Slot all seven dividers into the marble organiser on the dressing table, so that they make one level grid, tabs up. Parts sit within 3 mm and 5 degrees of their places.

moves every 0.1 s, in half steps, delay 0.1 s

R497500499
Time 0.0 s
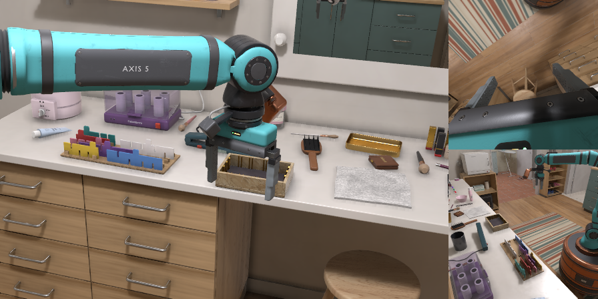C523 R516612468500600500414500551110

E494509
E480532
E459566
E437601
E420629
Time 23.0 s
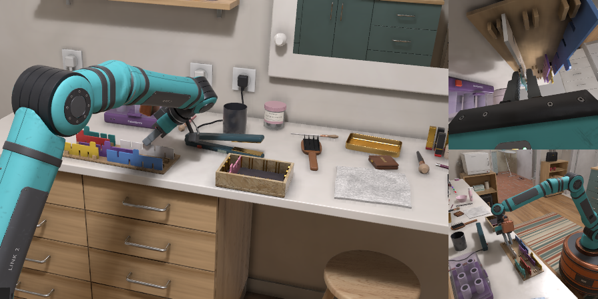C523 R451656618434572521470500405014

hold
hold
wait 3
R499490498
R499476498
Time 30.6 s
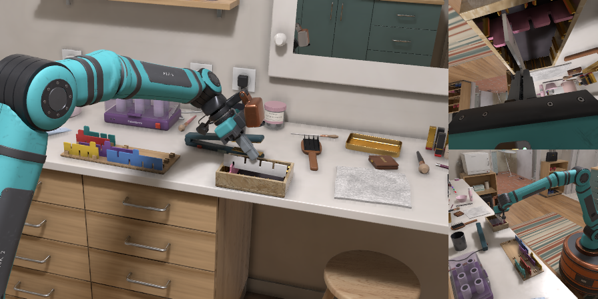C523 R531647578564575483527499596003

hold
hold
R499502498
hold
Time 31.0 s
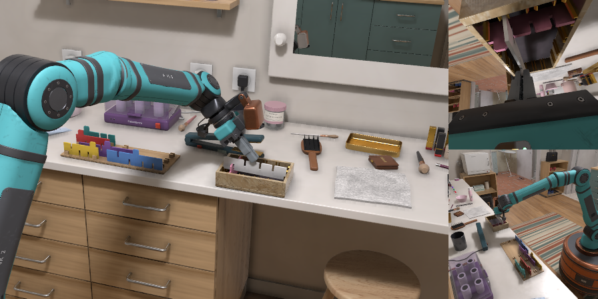C523 R531649578565574482527500596003

hold
R498506499499500498500
R498510499499500496500
R496518499498500494500
R496524499498500494500
R498528499
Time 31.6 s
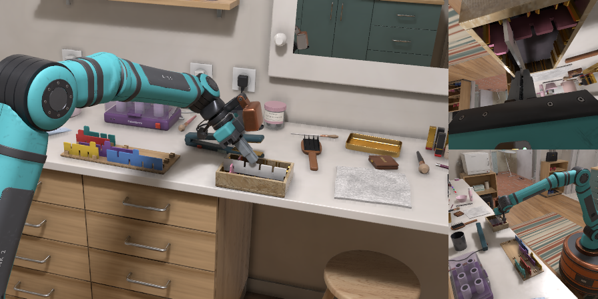C523 R530650578566573482527500596003

R498528499
R499524498
R499518498
R499512498
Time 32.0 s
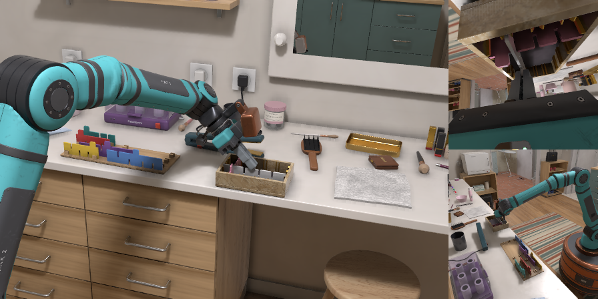C523 R530654578567572482527500596003

R499506498500500500511
hold
hold
hold
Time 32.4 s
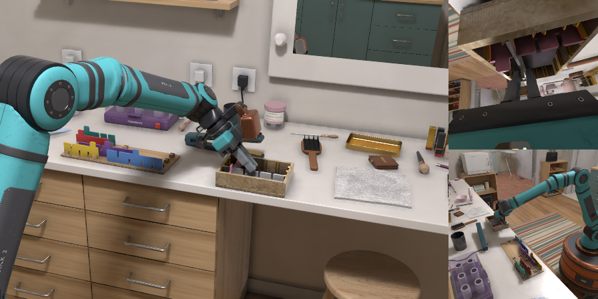C523 R530655578567572482527500596014

hold
hold
hold
hold
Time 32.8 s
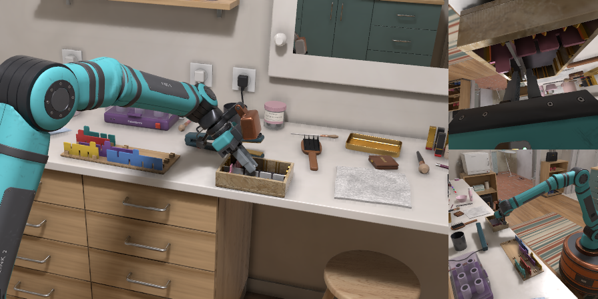C523 R530656578567572482527500596014

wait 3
R499492498
R498480499
R492460502
R483444507
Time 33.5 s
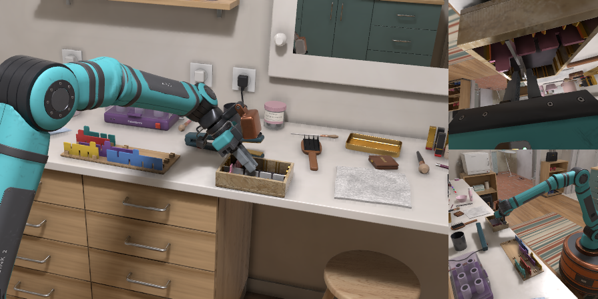C523 R530654578567572482527500596014

R461444517
R439454527
R408474542
R386488554
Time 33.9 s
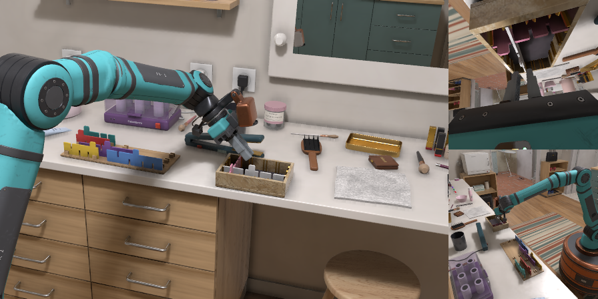C523 R524646581567572482527500596014

R369496561
R364500565
R360500566500502500500
R360502566
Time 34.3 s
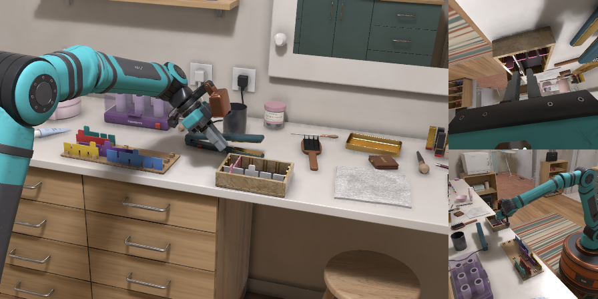C523 R507645589567572482527500596014

R360502564
R360502564
R360500565
R360500565500502500500
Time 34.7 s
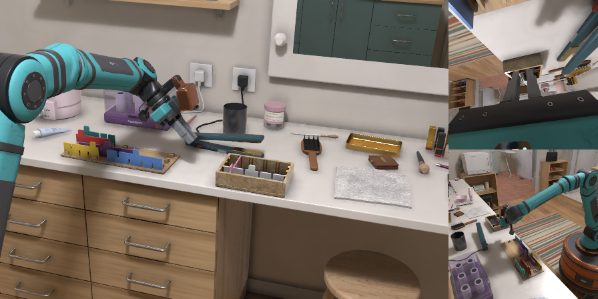C523 R482645601567572481527500596014

R360500565
R361502565
R360500564
R362502563
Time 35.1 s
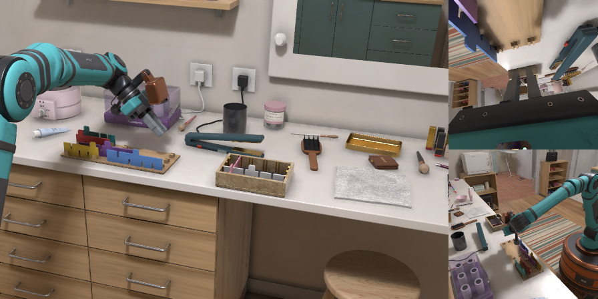C523 R462645611567571480528500596014

R362500563
R362500564
R363500565500502500500
R362500563
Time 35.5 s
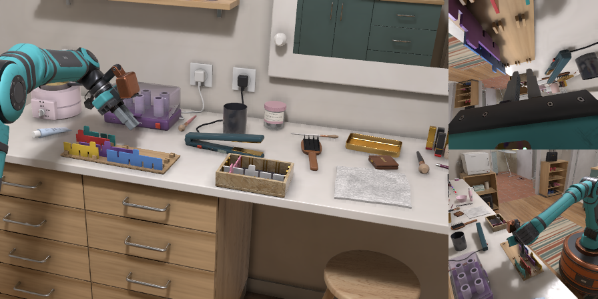C523 R437645623567571480528500596014

R362502564
R366502561
R379500556
R397502548
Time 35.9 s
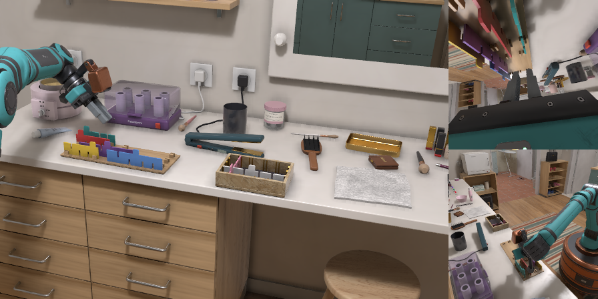C523 R415645633567571480529500596014

R424504533
R450508521
R474510510
hold
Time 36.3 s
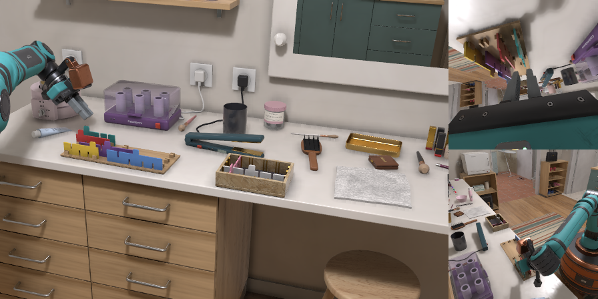C523 R404645639567571480529500596014

R498504499
hold
hold
hold
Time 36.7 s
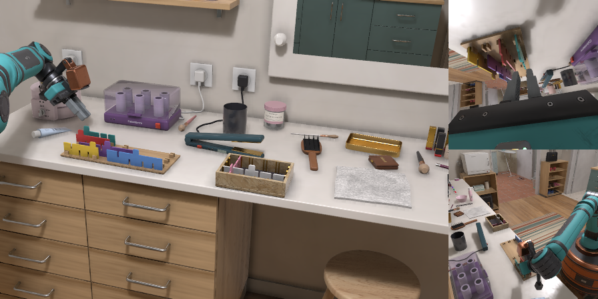C523 R402646639567571480529500596014

hold
R503498497
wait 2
R503506497
R503512497
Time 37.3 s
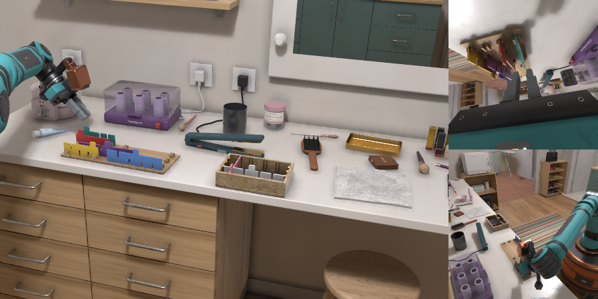C523 R403646639567571480529500596014

R503524495
R503530495
R501536496
R501536498
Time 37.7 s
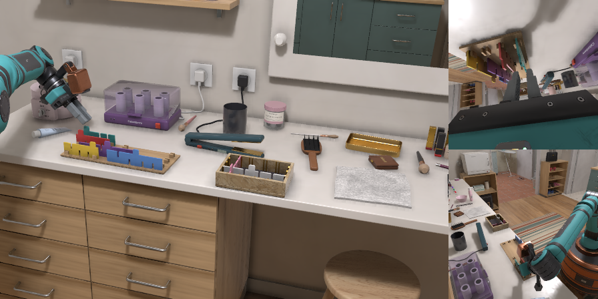C523 R403650639567571480529500596014

R501532498
R501526498
R501516498
R499508498
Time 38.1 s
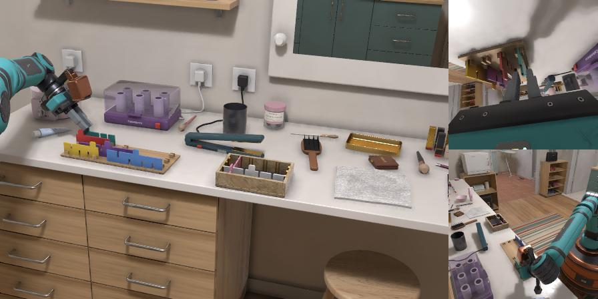C523 R403655639567571480529500596014

R499504498
R499502498500500500486
hold
hold
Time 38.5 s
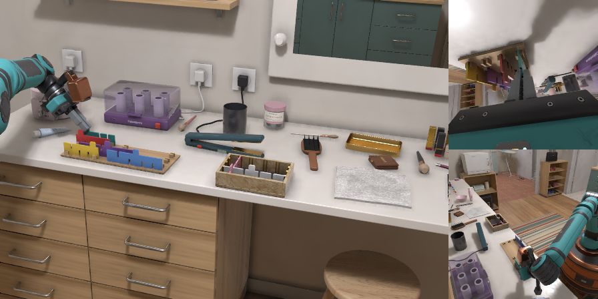C523 R403656639567571480529500596003

hold
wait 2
R501488498
R501474498
R501448498
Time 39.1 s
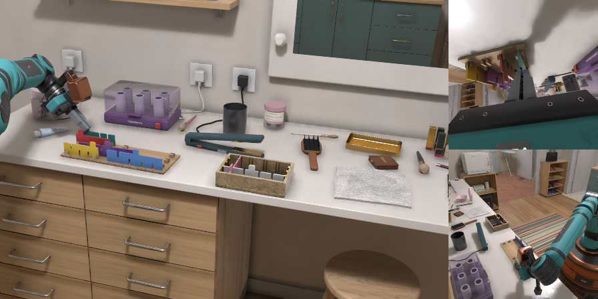C523 R403654639567571480529500596003

R501428498
R506416494502498499500
R516416491502496499500
R534436481500490500500
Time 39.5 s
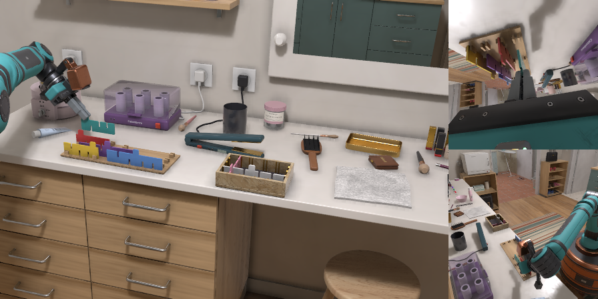C523 R403645639567571480529500596003

R552456472500484500500
R578480459501476502500
R599490450501468502500
R616496441502460502500
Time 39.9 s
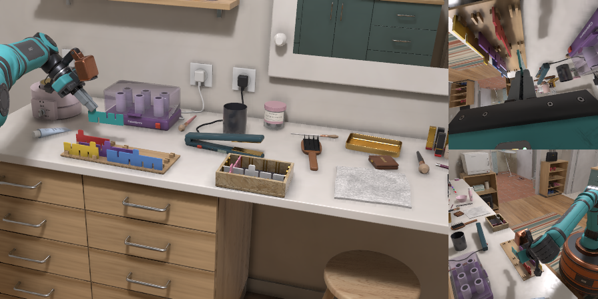C523 R412638635568571486520500598003

R627500437502454502500
R631500433500450502500
R634500432500448502500
R635500431500446502500
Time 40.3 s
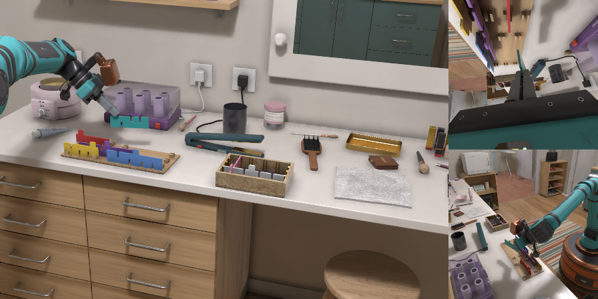C523 R432637626569572503495500600003

R634500433502446502500
R632500432502446502500
R631498432501448502500
R631500430499448502500
